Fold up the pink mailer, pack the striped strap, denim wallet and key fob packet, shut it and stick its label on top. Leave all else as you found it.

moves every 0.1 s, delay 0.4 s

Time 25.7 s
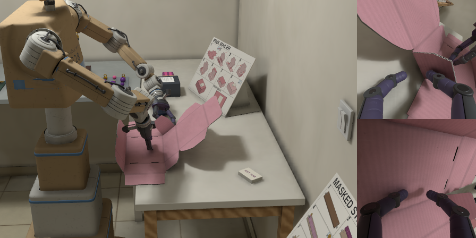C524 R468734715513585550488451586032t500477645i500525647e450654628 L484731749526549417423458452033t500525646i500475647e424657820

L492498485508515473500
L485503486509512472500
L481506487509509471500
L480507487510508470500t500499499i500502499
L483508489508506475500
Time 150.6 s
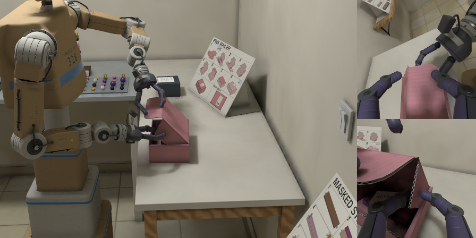C524 R480710687589521540541500409032t500475646i500524646e374688623 L473688697530564429410544501052t500534646i500466646e446638802

R482499488495484505500 Lt500501500
R494498480492476509500
R502496475490472510500
R505497474489471510500
R508499477487471508500
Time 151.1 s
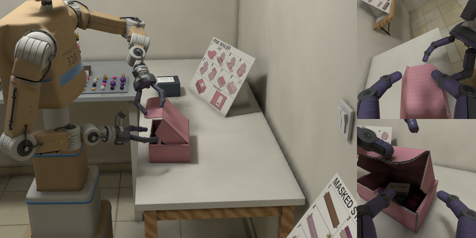C524 R467711685582525551553499415075t500454646i500545647e369684611 L472688697530564429410544501052t500535646i500466646e446638802

R512501480486471506500
R517503486485471500500
R522505491484471495500
R525506497485472492500
R527506499485473490500
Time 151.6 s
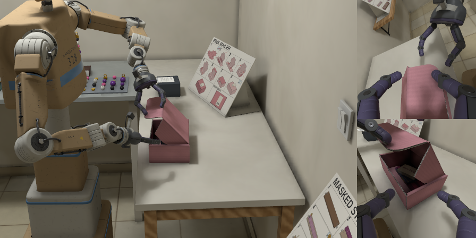C524 R469711675546548575587495450075t500454646i500546646e396669585 L473688696530564429410544501052t500535646i500466646e446638802

R527506500485473489500
R526507501485473489500
R526507501484473489500
R527508501484474488500
R528511504485475489500
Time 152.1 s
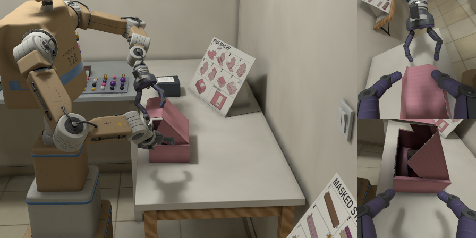C524 R481716672517563576596473500075t500454646i500546646e423660591 L473688697530564429410544501052t500535646i500466646e446638802

R528514508487477490500e547465570
R525516513490485493500e534472578
R521515516e516487577
R514514522497500498500
R505509529498500498500
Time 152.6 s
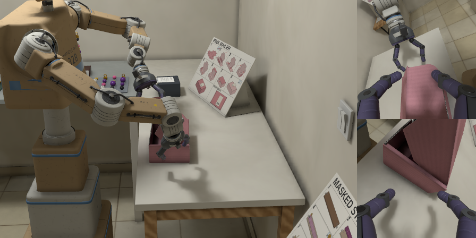C524 R495723674498578563578462549075t500454646i500546646e448646616 L473688697530564429410544501052t500535646i500466646e446638802

R496507530
R494504519
R495501507
hold
hold
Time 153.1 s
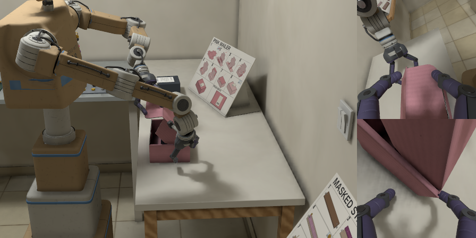C524 R502729685498581558574462556075t500454646i500545646e450644642 L473688697530564429410544501052t500535646i500466646e446638802

R493499501e501500494
R490498502e501500491 L499499500500500499500
R491498500500499500500 L497504499500498496500
R493497500 L495510499500497494500e495512500
R495497500 L494516500500497494500t500499500e493516501
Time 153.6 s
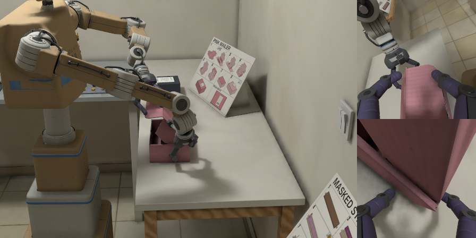C524 R501730687499581558574462555075t500454646i500545646e450644643 L473688697530564429410544501052t500535646i500466646e446638802

L495519501500498494500e491518502
L497521501500499495500
Ri500498500 L500521500500500497500t500501500
L504523501t500502500
L510524502t500501500i500497502
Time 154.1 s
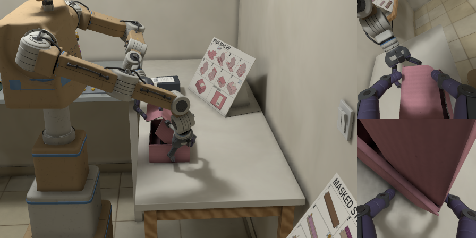C524 R500730687498581558574462556076t500454646i500547646e450644641 L471694697538561430414551498051t500533646i500466646e443644802

R496498501501499500500i500490500 L516523503501499503500i500492503
Ri500484501 L521521503501498506500i500487505
Ri500478501 L526519503501497507500t500491499i500482506
Ri500475500 L523514501500499506500i500485504
Ri500479499 L512505500500499504500i500498500
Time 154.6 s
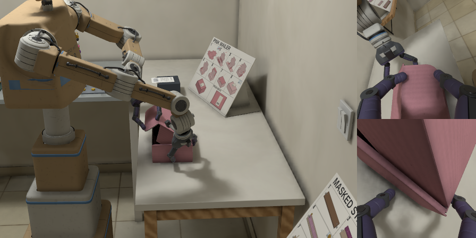C524 R500730687499582557575463555090t500454646i500561646e450644642 L472703696538559429415553499047t500542647i500479642e440651802

Ri500479499 Lt500493500i500502499
Ri500478499 Lt500491500i500502499
Ri500476499 L505500501t500489500
Ri500475498 Lt500488500
Ri500474498 Lt500488499
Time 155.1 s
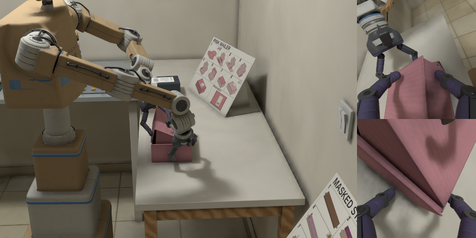C524 R500730687499581558574462555082t500454646i500552646e450644641 L479709697533563430410544498059t500540646i500465647e441651799

Ri500473498 Lt500487499
Ri500473498 Lt500486499
Ri500472497
Ri500471497 L506500501t500485498
Ri500470497 Lt500485498
Ri500469497 Lt500484498
Ri500469496 Lt500484498
Ri500468496 Lt500483498
Ri500468496 Lt500483497
Ri500467495
Ri500466495 Lt500483497
Lt500483497
Ri500465495 Lt500483497
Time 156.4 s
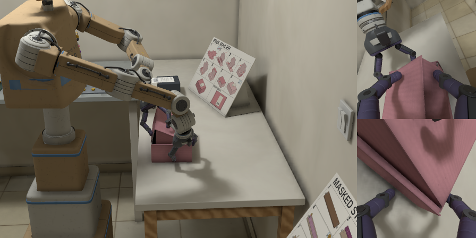C524 R501730687499581558575462555079t500454646i500549646e450644641 L478710697532563429410543498054t500536646i500466647e441651799

Ri500465494 L507496501t500482497
Ri500465494 L507493501e504494500
Ri500465494 L507491501
L507490501t500482497
L508490501
L509492501
L508495501
hold
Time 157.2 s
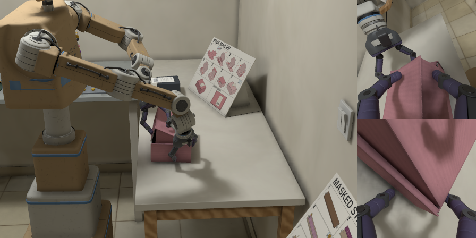C524 R501729687500581558574461554075t500454646i500545646e451644641 L478708697532564430410544498052t500535646i500466647e442649799

hold
L505498501
Ri500470495 L503498501
L502498501t500485497
L502499500t500486497
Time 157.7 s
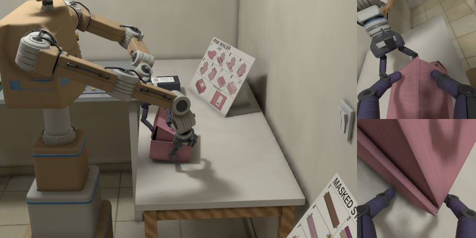C524 R501729687500581558575461554074t500454646i500544646e451644641 L478706697532563430410544498051t500534646i500466647e443648799

Ri500472495 L502499500t500488497
Ri500474495 L502498500t500489497
Ri500475496 L502498501
Ri500476496 L502498501t500491498
Ri500482497 L501499500t500495499
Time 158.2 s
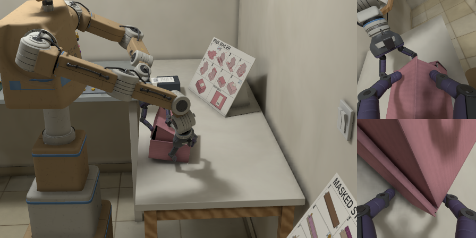C524 R501729687500581559574461554071t500454646i500541646e451644641 L477706697533563430410544498048t500531646i500466647e442648800

Ri500488498 Lt500499500
Ri500490499 L500499500500500499500t500501501
Ri500493500 Lt500502501
Ri500495500 Lt500503501
Ri500497500 Lt500504501
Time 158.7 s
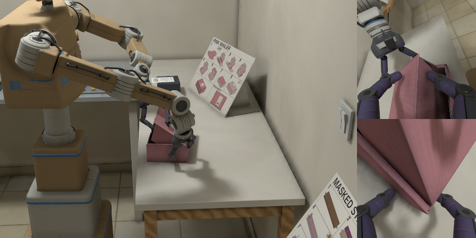C524 R500729688499581559574461555062t500454646i500533645e451644641 L477706697534563430411545498043t500525644i500466647e442648800

Ri500499500 Lt500504501
Ri500501501 Lt500504501
Ri500502501 Lt500503501
Ri500503501 Lt500502501
Ri500504500
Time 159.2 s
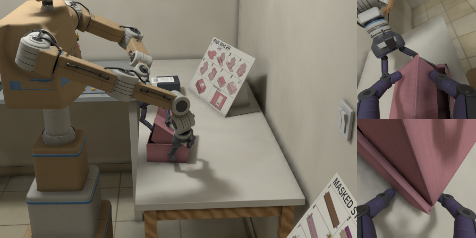C524 R500730687499581559574461555065t500454646i500535646e451644641 L477706697534563430411545498049t500531646i500466647e442649800

Ri500505500 Lt500501500
Ri500505500
Ri500505500
Ri500504500 Lt500499500
hold
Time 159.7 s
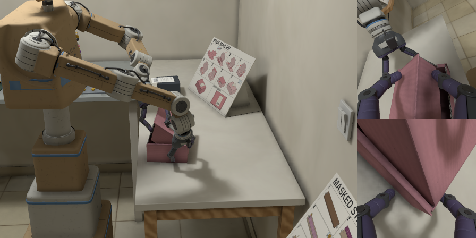C524 R499730687498581558574462556070t500454646i500540647e451644641 L477706697534563430411545498053t500535647i500466647e442649800

L500503501500501503500t500498500
L500508501500503507500
L500511502501505509500t500498500
L500511502501505509500
L499511502501504510500
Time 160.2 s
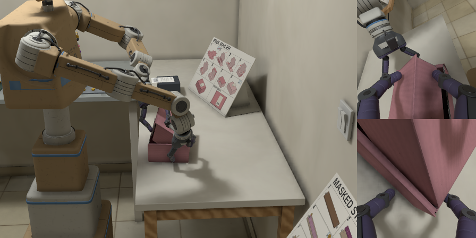C524 R499730687498581558574462556076t500454646i500547647e450644641 L477706697532563430410544498053t500536646i500466647e442648800

Ri500499499 L497511502501503512500t500497499
Ri500498499 L495510502501502516500t500496499i500503500
L493509501501501519500
L492510501502500522500i500505500
Ri500498500 L492510500502500523500
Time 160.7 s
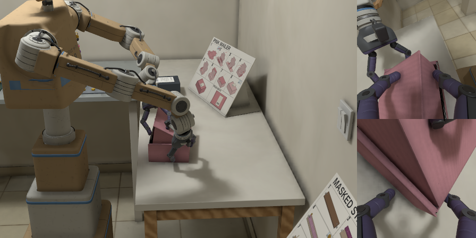C524 R499730687498581558574462556077t500454646i500547647e450644641 L477712698516568428404528505057t500537647i500463646e444647797

L494511500502500521500i500506500
L495511500502500518500t500501500i500507500
Ri500500501 L496507500501500511500
hold
hold
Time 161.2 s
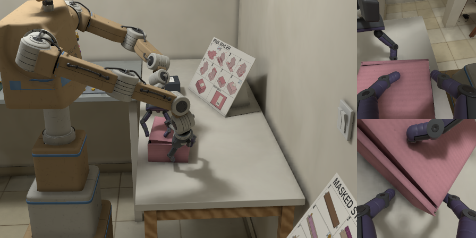C524 R500730687498581558574462556075t500454646i500545646e451644641 L474717698491570429400493506052t500533646i500465646e447647788

L494505501502501502500
Li500502501
hold
R497496498 L494504501t500496500i500506501
R495489487 L492496502t500489501i500512501
R493478473 L490486504t500489500e502491508
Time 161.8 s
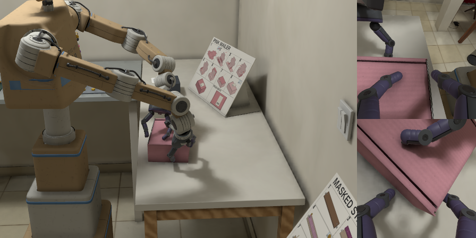C524 R499730687498581558574462556075t500454646i500546647e450644641 L474718698485569429401485506050t500534646i500467646e448646784

R487468463 L490474508500500502500t500490500i500511500e502486518
R482463458 L491467514t500493498i500510497
R483468456501498502500 L490465521t500497500i500503500
R488477460502495504500 L491466525t500493498i500512496
R496486474503494505500 L495477519t500500501i500499501
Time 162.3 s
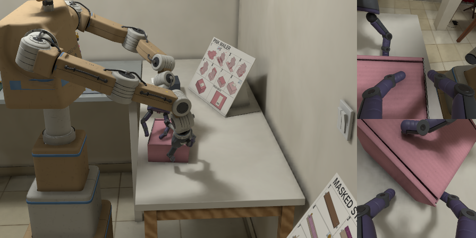C524 R499725681499581558574462556075t500454646i500545647e451643624 L472715699485570430401484506031t500524646i500477647e448643788

R504491488503495505500e518479538 L497490509i500498501
R510493495503496504500e519483557
R518488494502496501500e513488549
R515485494501496500500
R499486493500498501500
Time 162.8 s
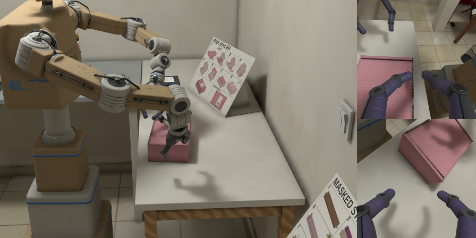C524 R495714662492580560572463559075t500454646i500545647e451636615 L469701708484570430402483505015t500517645i500486645e446638800

R485489494500502500500e499492477
R477488496500503500500e493496458
R476484495499502499500
R477482493499502498500
R472484491499503497500
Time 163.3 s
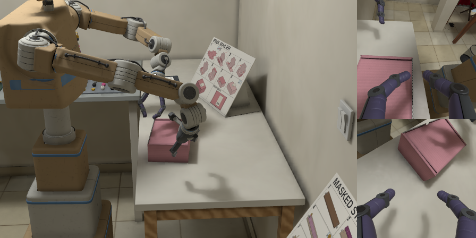C524 R500709659487578561570464561075t500454646i500545647e454631623 L469701709484570430402483506021t500519646i500482647e447638800

R464488490498505496500
R461490490498506496500
R474493494
R489496498
hold
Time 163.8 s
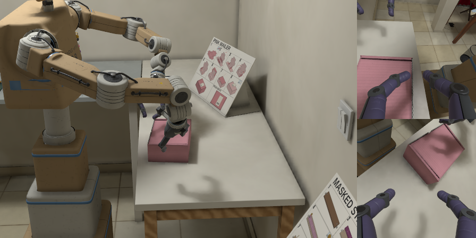C524 R489703656493579560572462558075t500454646i500545647e441637594 L469701708484570430402483506021t500519646i500482647e447638800

hold
hold
hold
R498498501 L498498501
R498498502 L498498502
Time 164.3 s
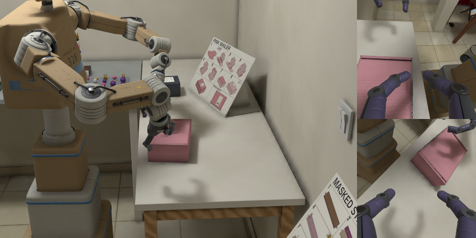C524 R481701653498580560574461555075t500454646i500545647e435638587 L469701708484570430402483506021t500519646i500482647e447638800

hold
hold
R499499501
hold
B501502503
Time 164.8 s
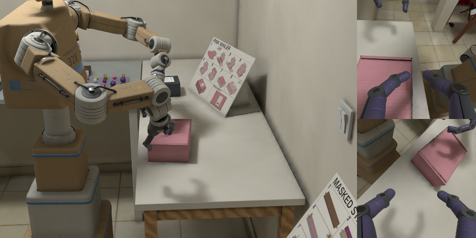C524 R481701654498580560574461555075t500454646i500545647e435638587 L468700709484570430402483506021t500519646i500482647e446638800

B504507512
B508516526
B513524541
B517532553
B520538563
B522544572
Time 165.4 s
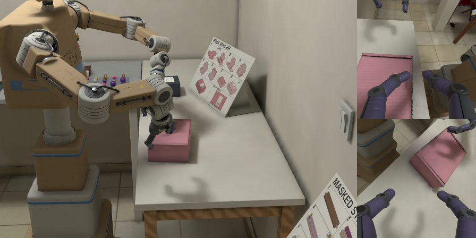C524 R484701659496580560572461558075t500454646i500545647e441638593 L469700714486570430402483503021t500519646i500482647e445638806

B524547578
B524547578
B524547578
B523544573
B521541568
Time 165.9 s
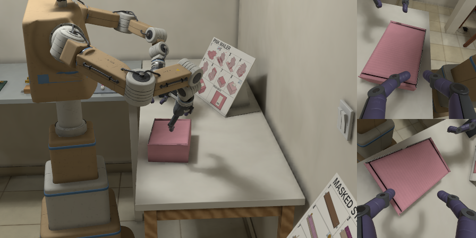C524 R500701706482580557557461573075t500454646i500545647e473638630 L474700756502570428404483480021t500519646i500481647e428638839

B518536559
B515528546
B511520534
B506511519
hold
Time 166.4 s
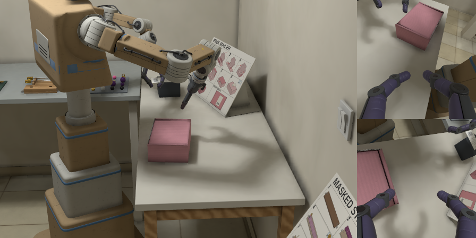C524 R505701759468580551537461585075t500454646i500545647e498638678 L467700801520569431411483457021t500519646i500481647e403638870

hold
hold
hold
hold
hold
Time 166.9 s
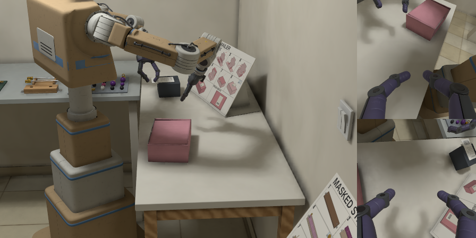C524 R504701772465580549531461587075t500454646i500545647e502638692 L463700811525570432414483451021t500519646i500481647e395638876

hold
hold
L493504521501503488500
L489509541502507476500
L485512552504508471500
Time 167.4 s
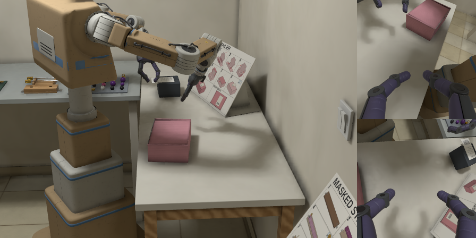C524 R504701772465580549531461587075t500454646i500545647e502638692 L464700812524570432414483451021t500519646i500481647e395638876

L486511549504507472500
L487512548506507472500
L487513548507506472500
L488512547508505473500
L487512547509504473500
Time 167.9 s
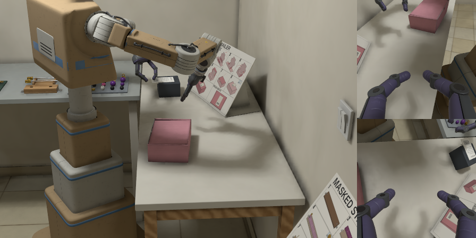C524 R504701772465580549531461587075t500454646i500545647e502638692 L460705829541561432410516460021t500519646i500481647e378641884

L488511545509504474500
L488512546510503473500
L489511545511502474500
L488512546513500473500
L488512547514499473500
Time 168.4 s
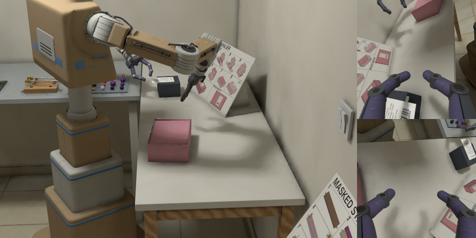C524 R504701772465580549531461587075t500454646i500545647e502638692 L454711854561547436425561474021t500519646i500481647e364644886

L489511544513499476500
L492507527509499485500
L497502509504499494500
hold
hold
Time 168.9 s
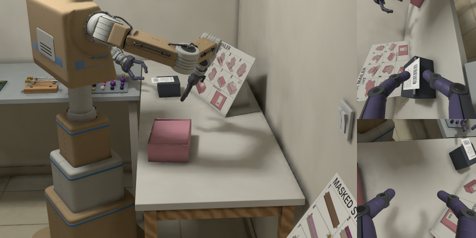C524 R504701772465580549531461587075t500454646i500545647e502638692 L448717879577529443461592493021t500519646i500481647e363654881

hold
hold
L500498499
L501498499
hold
hold
